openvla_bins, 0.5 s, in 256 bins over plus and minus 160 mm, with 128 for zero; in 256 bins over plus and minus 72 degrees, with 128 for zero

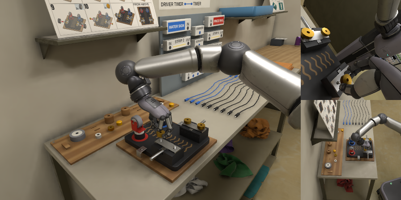R 31 96 600, 6 92 40, 81 19 -55, 18, tips 13 23 104, 20 53 105, 6 54 105, -8 36 47. Base. Camera 426, -5 -91 -40

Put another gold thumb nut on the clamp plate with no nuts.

128 138 134 129 128 128 10 128 128 128 128 128 128 128 128 128 128 128 128 128 128 128
